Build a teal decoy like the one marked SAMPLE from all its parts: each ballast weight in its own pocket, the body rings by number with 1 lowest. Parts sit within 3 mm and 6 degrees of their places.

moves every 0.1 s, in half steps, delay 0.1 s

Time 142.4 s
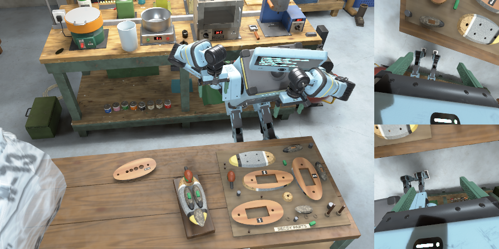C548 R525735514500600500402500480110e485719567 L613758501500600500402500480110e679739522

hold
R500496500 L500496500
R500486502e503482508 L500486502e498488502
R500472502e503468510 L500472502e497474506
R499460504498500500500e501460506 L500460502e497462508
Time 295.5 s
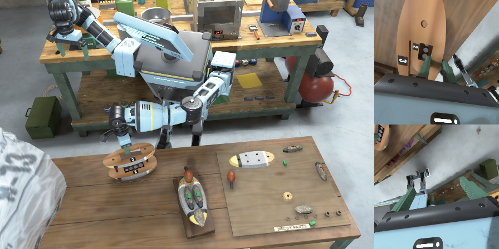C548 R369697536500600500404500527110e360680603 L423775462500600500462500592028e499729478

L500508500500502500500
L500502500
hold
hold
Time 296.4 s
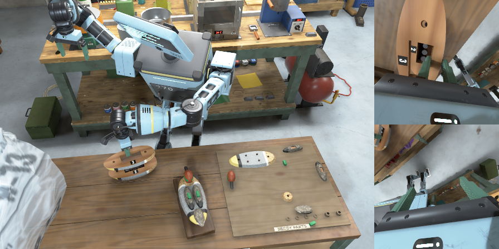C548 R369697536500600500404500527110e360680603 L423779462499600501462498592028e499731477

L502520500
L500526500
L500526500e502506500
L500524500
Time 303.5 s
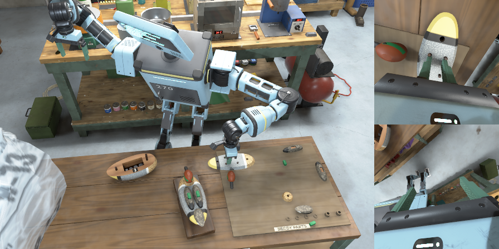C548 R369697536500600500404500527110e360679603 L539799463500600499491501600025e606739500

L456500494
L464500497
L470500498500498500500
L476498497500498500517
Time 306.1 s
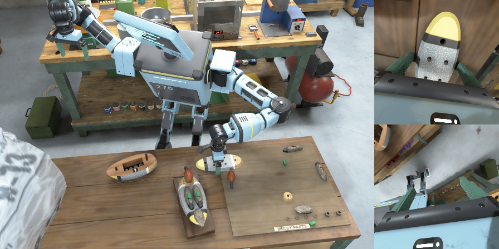C548 R369697536500600500404500527110e360679603 L527804462499600499490500600110e599742492

hold
hold
hold
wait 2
L500482500500500500490
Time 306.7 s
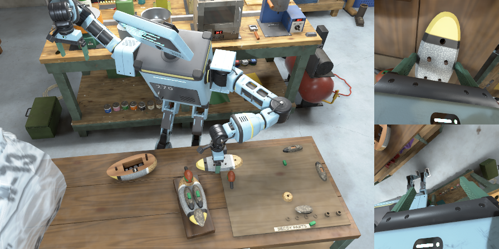C548 R369697536500600500404500527110e360679603 L527804462499600499490500600095e599742492

L500462500500498500500
L498434500
L488416498500496500500
L458420496500494500500e464468467
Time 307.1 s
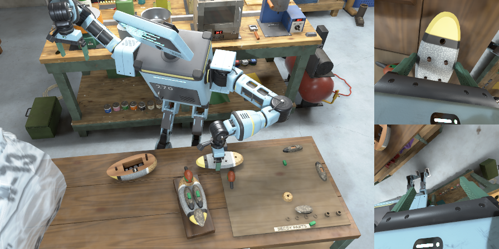C548 R369697536500600500404500527110e360679603 L527795462499600499489501599095e600740492

L426434492500494498500
L405456489500494498500
L395476487500492500500
L391484487500492502500
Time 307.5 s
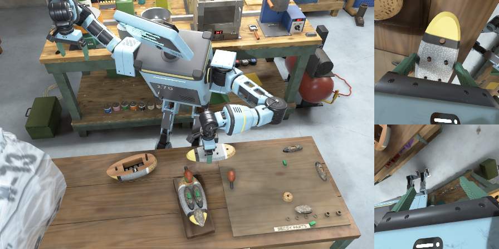C548 R369697536500600500404500528110e360679603 L510781460500600500484500599095e582734478

L392484489500492502500e403486454
L392486489500492500500e400480462
L391486489500492500500
L391488489500494500500
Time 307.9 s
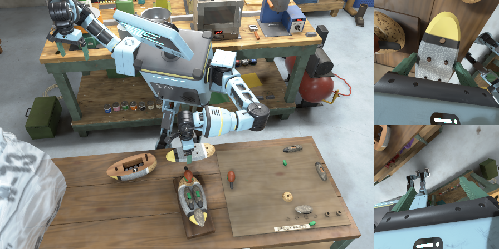C548 R369697536500600500404500527110e360679603 L489777458499600500479500598095e566732471

L393486487498494502500
L393486487498492502500
L391486489500492500500
L391486489500492500500e388480509
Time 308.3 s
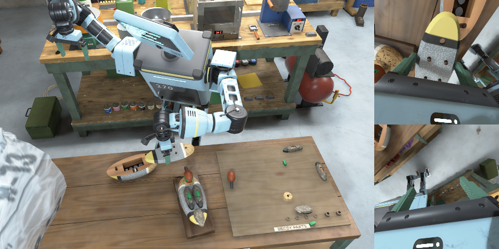C548 R369697536500600500404500527110e360679603 L462774455500600500472500596095e535730467

L391486487498494502500
L391486487498494502500
L393490487498492502500
L403504488500492500500
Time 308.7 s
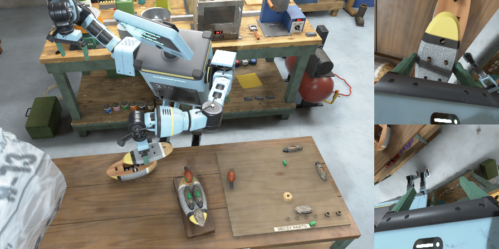C548 R369697536500600500404500527110e360679603 L438771453500600500467500594095e510727473

L417518488500494500500
L443528492498496502500
L475532494
L495522495
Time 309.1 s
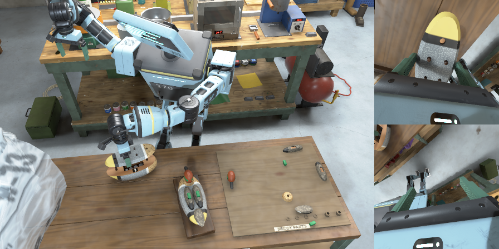C548 R368697536500600500404500528110e360679603 L423775452500600501463499593095e495728480

L500510498500498500500
L500504500
hold
hold
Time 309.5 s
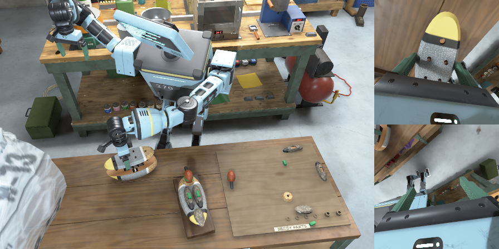C548 R369697536500600500404500527110e360679603 L422778451500600500462500593095e494730481

hold
L500508498500502500500
L500516500500504500500
L500518500
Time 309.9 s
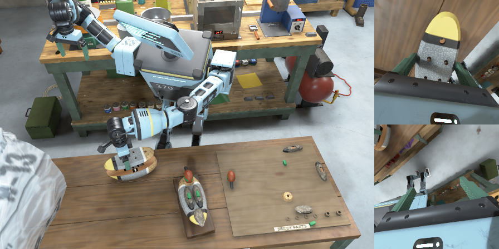C548 R369697536500600500404500527110e360679603 L422780451500600500464500593095e494731481

L500516498
L500522500
L500528502
L500528500
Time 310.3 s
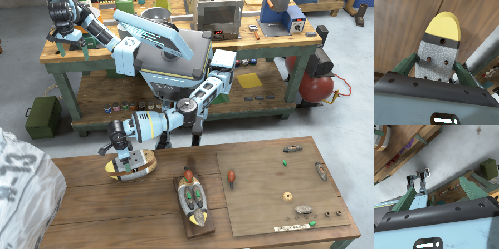C548 R369697536500600500404500527110e360679603 L422785451500600500464500593095e494734480

L500522500
L500524500
L500526498e502508498
L500518498
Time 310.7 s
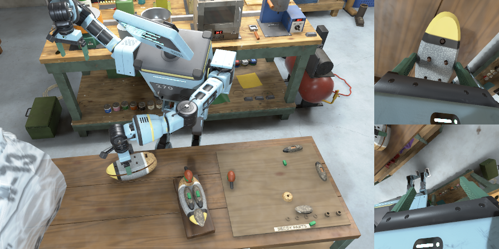C548 R369697536500600500404500528110e360679603 L422789451500600500464500593095e494736480

hold
L500502500
hold
L500502500500500500514
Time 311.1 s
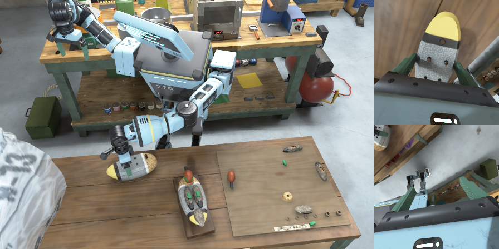C548 R369697536500600500404500527110e360680603 L422791451499600500464500593095e494736480

L500502500500500500510
hold
hold
L500498500
L500484500
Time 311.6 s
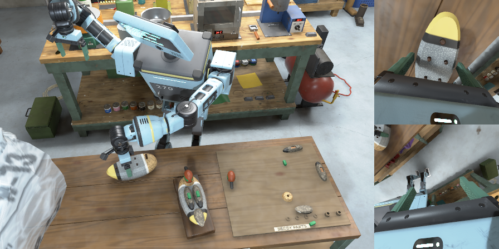C548 R369697536500600500404500527110e360680603 L422791451499600500464500593105e494737480

L500464500
L504444501
L514434502500500500493
L542452506500502500500
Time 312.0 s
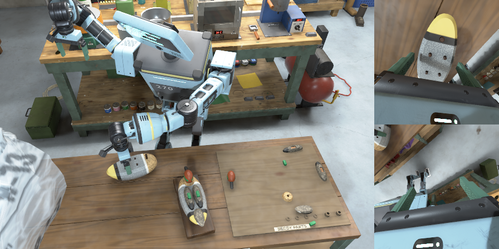C548 R369697536500600500404500527110e360680603 L422784451499600500464500593105e495733480

L571476510e591486454
L593494513500502500493e608492452
L603502514e617500460
L609508517502502500493e618508468
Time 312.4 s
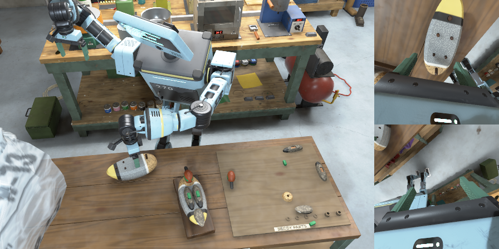C548 R369697536501600500404501527110e360679603 L436777453499600499465501594091e512729472

L611510518502502498500e618512478
L611508518502502498493e615510488
L611510518502502498500e609508497
L611510518502502498493e608508505
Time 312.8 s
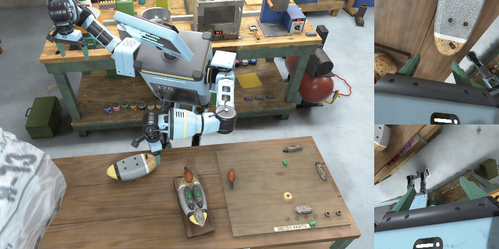C548 R369697536501600500404501527110e360680603 L463778457499600499467501594077e543731467

L609510517e607506513
L609512517500502498493e606506521
L609508517
L611510518502502498494
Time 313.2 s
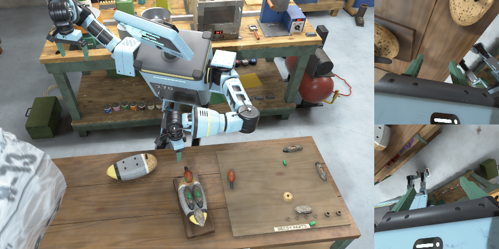C548 R369697536500600500404500527110e360679603 L484780460499600499468501595063e561732469

L609510517
L609508517500502500493
L609508517500502500500
L609508517502502498496
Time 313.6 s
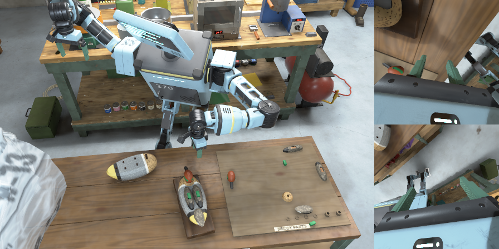C548 R369697536501600500404501527110e360679603 L511782464499600499469501595050e590735483

L609508517502502498500
L607508517500502498500
L609508517500502498500
L609508517500502500500
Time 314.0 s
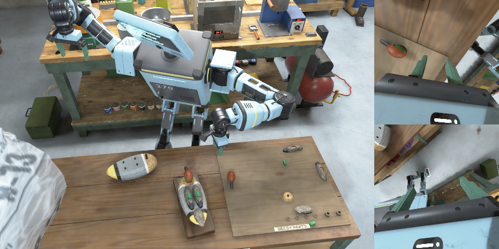C548 R369697536501600500404501527110e360679603 L532784467499600499471501596046e604736496

L609508517500502500500
L607508517
L607508517500502498500e541498599
L609508517e533500597
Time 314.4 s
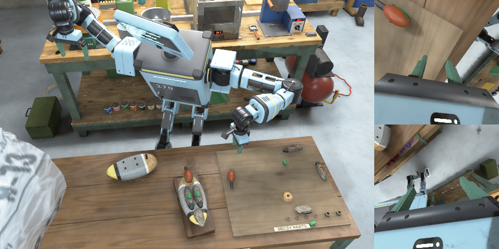C548 R369697536501600500404501527110e360679603 L556786471499600499472501596046e617735518

L607506517500502500500e524504590
L609506517500502500500
L607510517500502500500
L609510517502502498500
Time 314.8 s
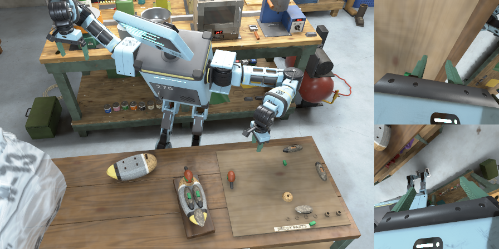C548 R369697536500600500404500527110e360679603 L582788475499600499474501597046e623735544

L609506517500502498500e502500561
L609508517500502500500e500504557
L607508517500502500500e498502542
L603512514500502498500e498500530
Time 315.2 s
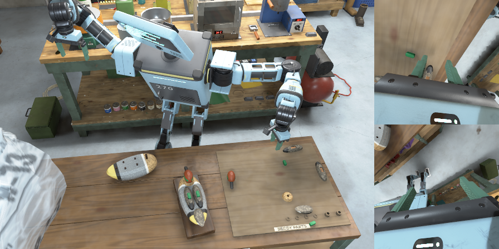C548 R369697536501600500404501527110e360680603 L603789478499600499475501597046e623735553

L597518514500502498500e498500526
L575522513
L545524508
L520522503
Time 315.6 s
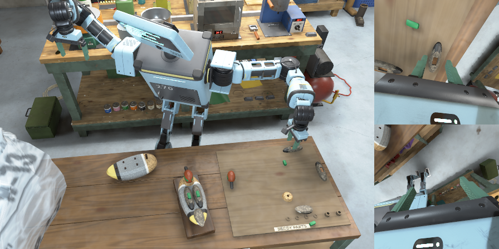C548 R369697536500600500404500527110e360679603 L625794481499600499477501597046e623735559

L506512501
L502504500500502500500
hold
hold
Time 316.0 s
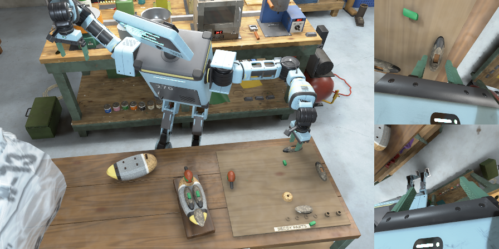C548 R369697536500600500404500527110e360679603 L627796481500600499477501597046e623735559

hold
L498512498498500500500
L498524498
L500526500
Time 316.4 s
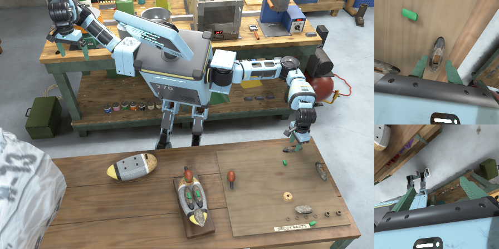C548 R369697536500600500404500527110e360679603 L627798481500600498478501597046e623735559

L500524500
L500516500
hold
hold
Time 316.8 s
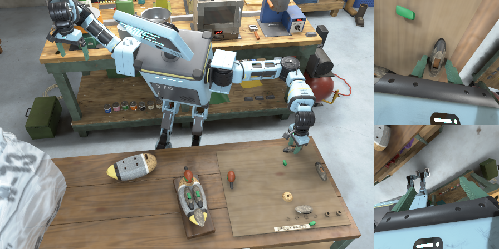C548 R369697536500600500404500527110e360679603 L627802481500600498477501597046e623735558

L500500500500500500480
hold
hold
hold
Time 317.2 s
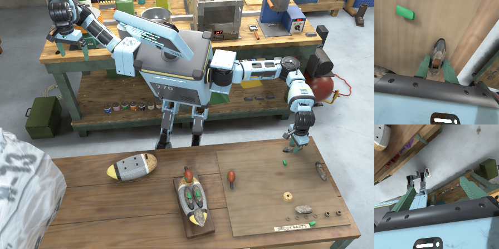C548 R369697536500600500404500527110e360679603 L627802481500600498477501597033e623735558

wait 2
L500484500500500500490
L492470499
L462468495e500504500
L429470490e501506494
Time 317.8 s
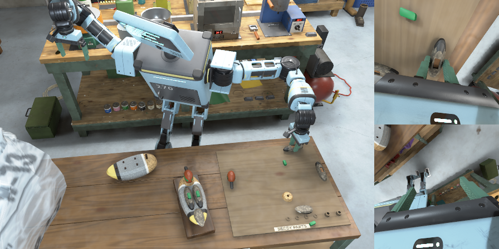C548 R369697536500600500404500527110e360679603 L625798481500600498477502597033e623735559

L407476487500498498500e502502484
L399482486e502500470
L395486485502498502500e502500460
L397488488502498502500e500500454
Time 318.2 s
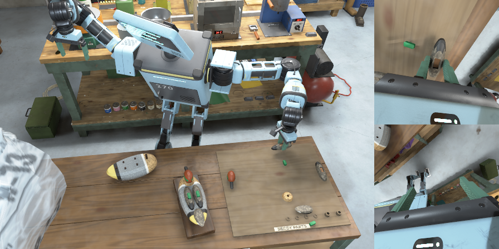C548 R369697536500600500404500528110e360679603 L604793478501600498476502597033e623735553

L395486487500498502500e499502447
L395486487500498500500
L395486485500498500500
L395486485500498502500
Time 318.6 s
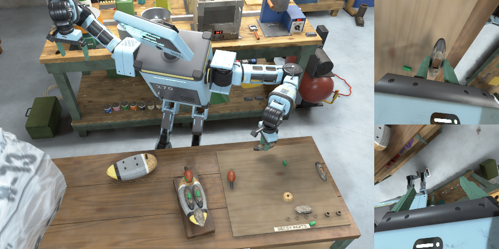C548 R369697536500600500404500527110e360679603 L584790476501600499475501597033e623735543

L395486485500498502500
L395486487500498500500
L395486485500498500500
L393486485500498502500
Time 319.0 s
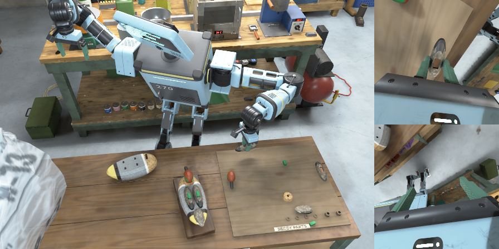C548 R369697536500600500404500527110e360680603 L558787473500600499473501596033e617736519

L395486487500496502500e451496402
L395486487e443490403
L397486486500498500500
L397488486
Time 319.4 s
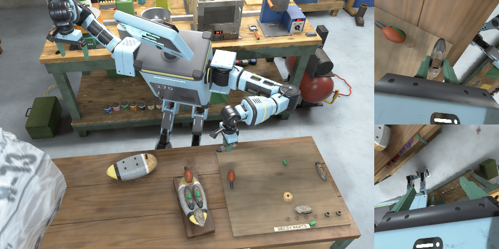C548 R369697536500600500404500528110e360680603 L535784470500600499471501596033e604734497

L395486485500498502500
L395486487
L395486487500498500500e410486433
L395486487500498500500e405486440
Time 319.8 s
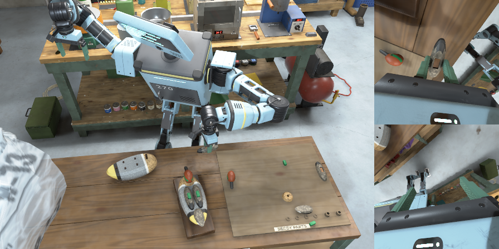C548 R369697536500600500404500527110e360680603 L514781467500600499470501595033e590734483

L395486485500498502500e402486450
L397486488500498502500
L395484487500498502500
L395488487500498500500
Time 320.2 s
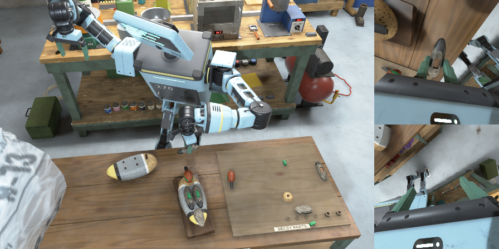C548 R369697536500600500404500527110e360679603 L488777464500600500468500595033e562730470

L395486485
L397486488500498502500e401486488
L397486488500496502500e400484496
L395484485e396486504
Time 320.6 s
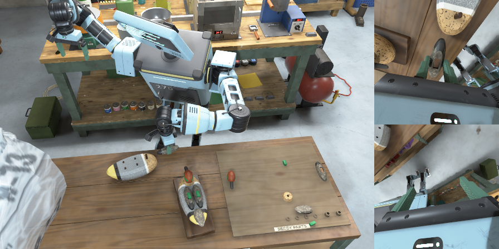C548 R369697536500600500404500528110e360680603 L468775462500600500467500594033e545728467

L395484485498498502500e393486511
L395488485
L397494486498498500500
L399504486500498500500
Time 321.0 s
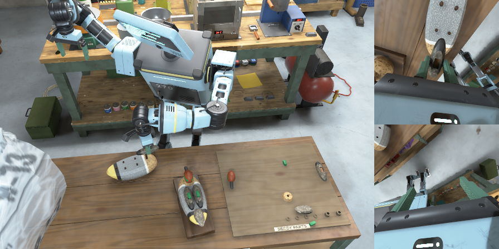C548 R369697536500600500404500527110e360679603 L445771459500600500465500594033e521726469

L415526488498498502500
L435550491498498502500
L467552493
L491538495
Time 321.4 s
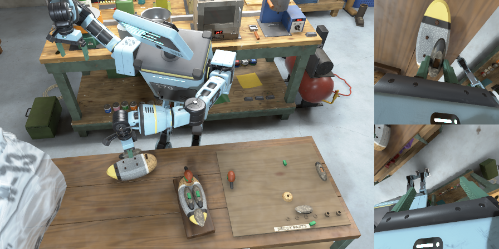C548 R369697536500600500404500527110e360679603 L425778457500600500463500593033e499730478

L501522496
L500510498
hold
hold
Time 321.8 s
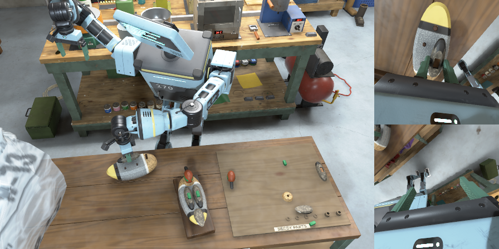C548 R369697536500600500404500527110e360679603 L424782457500600500463500593033e499732477

hold
L502500500
hold
hold
L500506500
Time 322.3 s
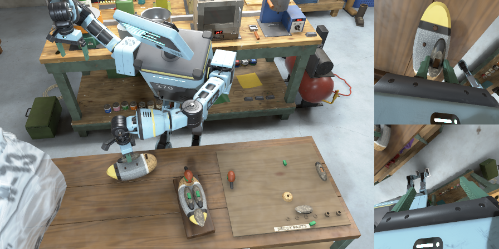C548 R369697536500600500404500527110e360679603 L425782457500600500463500593033e499732477

L500512500
L500514500500500502500
L500512500
L500512500e500498498
